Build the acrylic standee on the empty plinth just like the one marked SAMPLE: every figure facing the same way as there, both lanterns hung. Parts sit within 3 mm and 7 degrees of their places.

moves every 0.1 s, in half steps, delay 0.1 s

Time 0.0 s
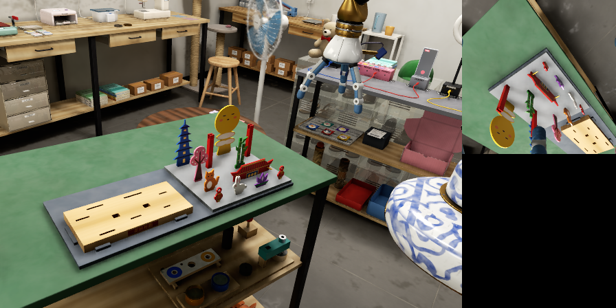C527 R572572480500600500452500412142t500418647i571541647m429541647e629479431

hold
B501503498
B505510491
B511520483
B516530476
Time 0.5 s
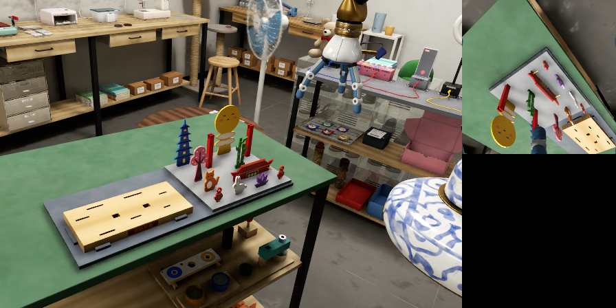C527 R571572480500600500450500413142t500418647i571541647m429541647e628479430

B520539468
B524546461
B527551457
B529554455
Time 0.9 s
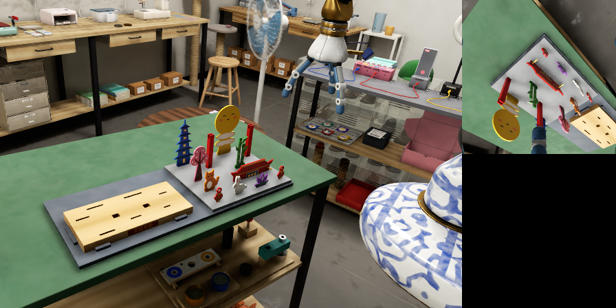C527 R561572477500600501442500419142t500418647i571541647m429541647e614479423

B531557453
B531557452
B530555454
B527551457
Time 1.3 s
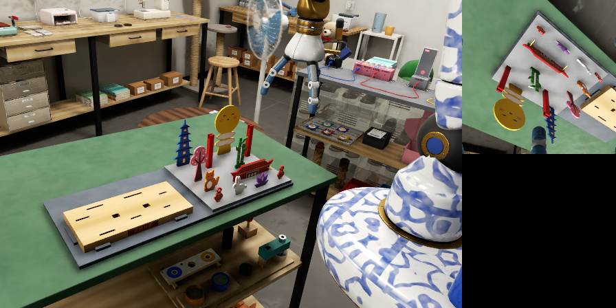C527 R547572475500600501431500428142t500418647i571541647m429541647e592479414

B524546461
B521540467
B516531475
B511521483
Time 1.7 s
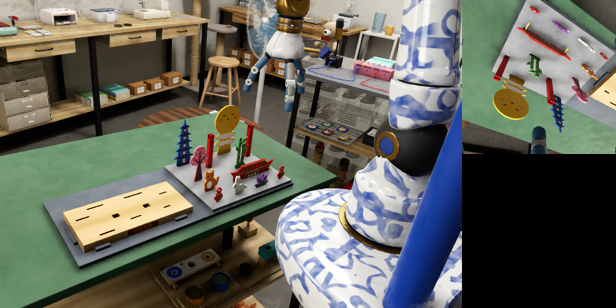C527 R537572475500600501423500436142t500418647i571541647m429541647e574479410

B506511491
hold
hold
hold
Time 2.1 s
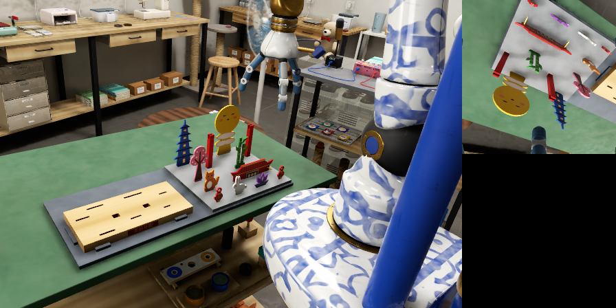C527 R535572476500600500422500438142t500418647i571541647m429541647e568479409

hold
hold
R500498500
R500490500t500506500i495497500m505497500
R498478500t500512500i490494500m510494500
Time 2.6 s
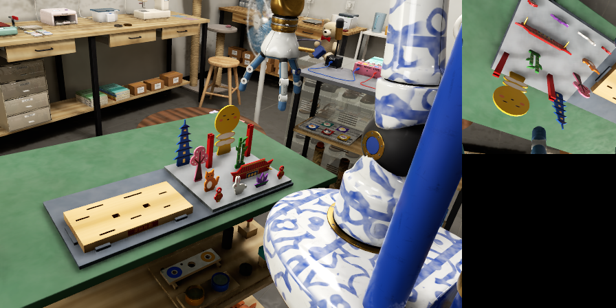C527 R535572476500600500422500438142t500418647i571541647m429541647e568479409

R492472500500504500500t500511500i490494500m510494500
R484472500500508500500t500509499i491495499m509495499
R478480498500514500500t500506500i491495500m509495500
R476492492500520500500t500505500i490495500m510495500
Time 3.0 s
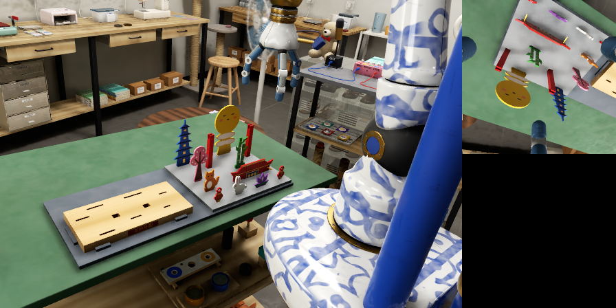C527 R533566476500600501420500440122t500431647i559534647m441534647e568478408

R478506488500524500500t500506500i490494500m510494500
R482514484500524500500t500507500i490494500m510494500
R486518482500524500500t500508500i490494500m510494500
R488518482500524500500t500508500i490494500m510494500
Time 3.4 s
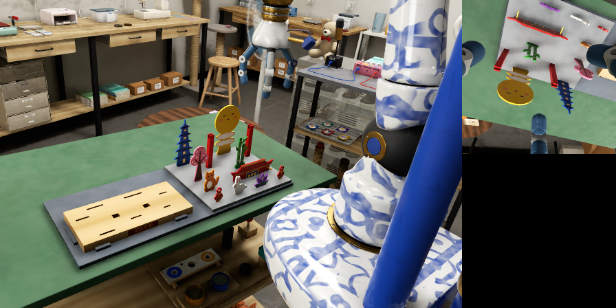C527 R528567473500600501411501455099t500439647i548528647m452528647e567478408

R490520484500524500500t500508500i490494500m510494500
R490522484498524500500t500508500i490494500m510494500
R492522484498524500500t500509500i489494500m511494500
R494522484500524500500t500510500i489494500m511494500
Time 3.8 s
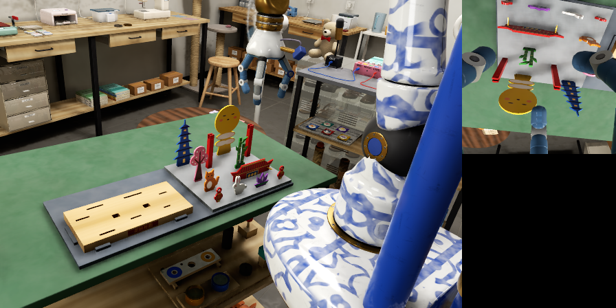C527 R526572470501600500404501472074t500448647i536521647m464521647e567478407

R494524482500524500500t500512500i491495500m509495500
R494522484500524500500t500512500i495497500m505497500
R494524484500524500500t500512500i497498500m503498500
R496524486500524500500t500503499i495497498m505497498
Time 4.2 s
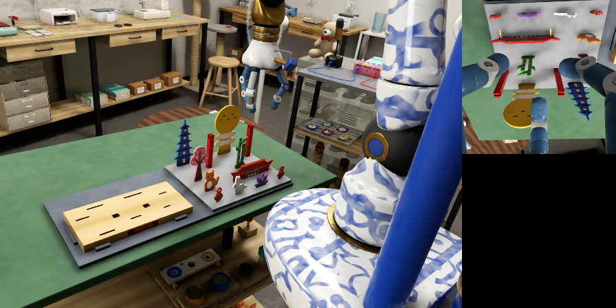C527 R524577466501600500400501491049t500462647i525515647m475515647e566478407

R496524486500524500500t500513496i482489492m518489492
R496524486500524500500t500504500i500499500m500499500
R496524484500524500500t500508498i493496497m507496497
R496524486500524502500t500499502i509506504m491506504
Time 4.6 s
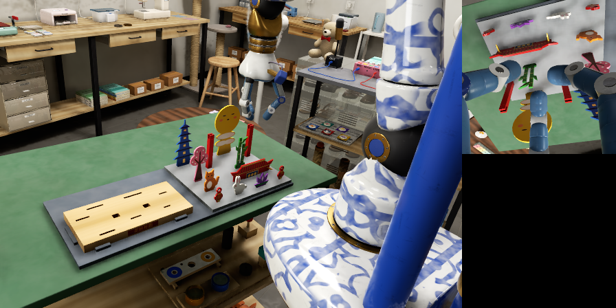C527 R523582463501600500400501509024t500474645i515508643m485508643e565479408

R496524486500524502500
R496524486500524500500
R498524486500524500500
R498526490500524500500
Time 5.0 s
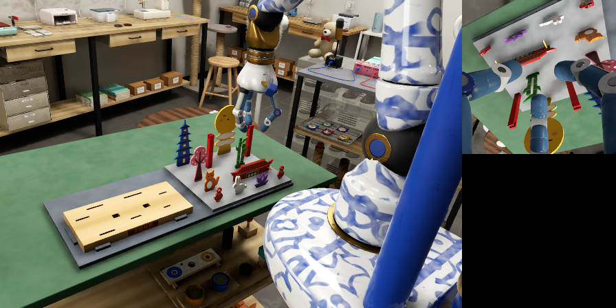C527 R522588460501600500404501528037t500473646i522513647m477513647e564479409

R498526488500524500500
R496526488500524500500
R496524490500524500500
R496526490500526500500
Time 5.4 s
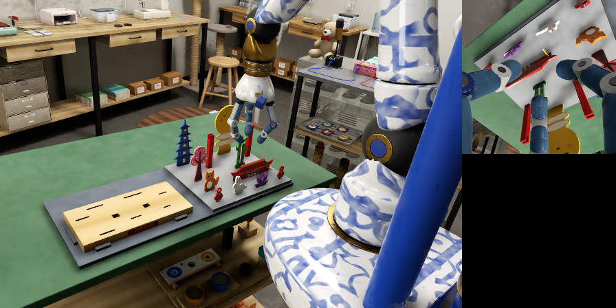C527 R521594457501600500411501545039t500473647i523514647m477514647e562480410

R496526490500524500500
R498526490500524500500
R498528490500524500500
R496528492500524500500
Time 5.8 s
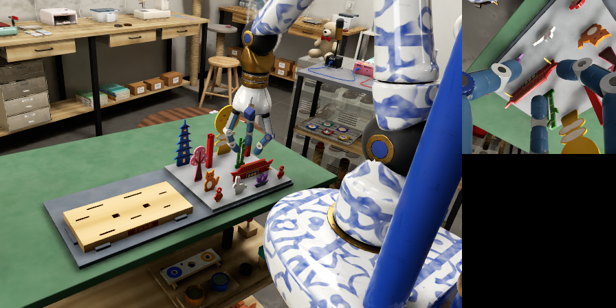C527 R521600455501600500421501561039t500473647i523514647m477514647e559481412

R496526494500524500500
R496528494500524500500
R496532494500518500500
R496534494500510500500
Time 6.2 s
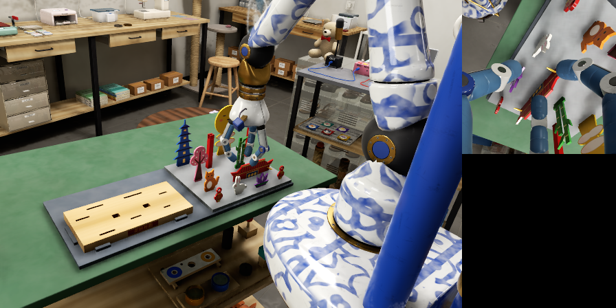C527 R520606454501600499434501575039t500473647i523514647m477514647e555482415

R496528496
R498522498
R500512498
R500504500
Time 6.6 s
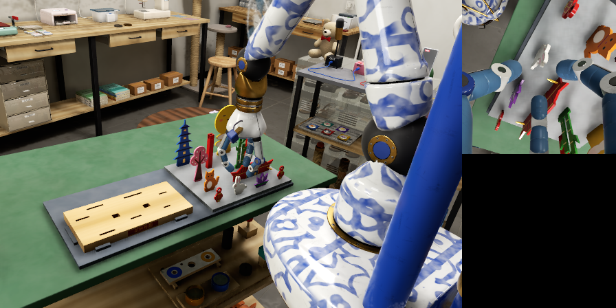C527 R519612453501600499437501578039t500473647i523514647m477514647e551485419

hold
hold
R498512502t500502500i499499500m501499500
R496526502t500507498i491494497m509494497
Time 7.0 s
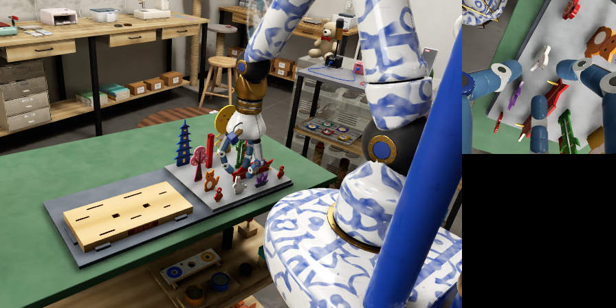C527 R519613453501600499437501578039t500473647i523514647m477514647e551485419

R496540502502500502500t500502500i498498500m502498500
R500546500t500505498i493496497m507496497
R502542500t500513495i484491492m516491492
R500530500t500501500i498499500m502499500
